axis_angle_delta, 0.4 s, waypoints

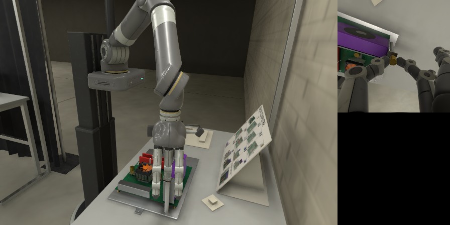R 509 -434 170, 2 -5 -100, 30 -95 6, 12, tips 0 -21 176, 30 95 176, 0 15 178, -30 96 176. Base. Camera 674 -950 566, -29 89 -34, 95 32 3

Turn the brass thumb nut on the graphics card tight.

position: -0.1 0.0 0.1; rotation: 0.00 0.00 -1.00 52.1; gripper: 0.0; thumb: 0.0 0.7 -0.3; index: 0.0 0.0 0.0; middle: 0.0 -1.1 -0.5; ring: 0.0 0.0 0.0
base: 0.0 0.0 0.0
